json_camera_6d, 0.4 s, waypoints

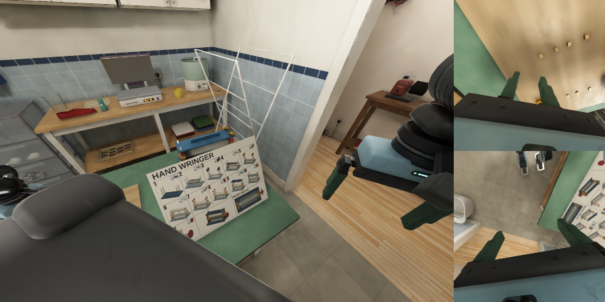R 246 96 267, 0 77 64, -89 -29 35, 110. L -659 239 552, 0 78 63, -12 62 -77, 40. Base. Head 27 40. Camera 1439, 0 -77 -64
{"right": {"position": [0.246, 0.096, 0.267], "rotation": [-0.455, 0.572, -0.682, -0.891, -0.293, 0.348], "gripper": 0.110}, "left": {"position": [-0.659, 0.239, 0.552], "rotation": [0.993, 0.069, -0.092, -0.115, 0.624, -0.773], "gripper": 0.040}, "base": [0.000, 0.000, 0.000], "head": [0.471, 0.697]}

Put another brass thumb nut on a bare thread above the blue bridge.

{"right": {"position": [0.246, 0.097, 0.268], "rotation": [-0.455, 0.571, -0.683, -0.890, -0.293, 0.348], "gripper": 0.110}, "left": {"position": [-0.781, 0.303, 0.536], "rotation": [1.000, -0.002, 0.005, 0.005, 0.628, -0.778], "gripper": 0.040}, "base": [0.000, 0.000, 0.000], "head": [0.471, 0.697]}
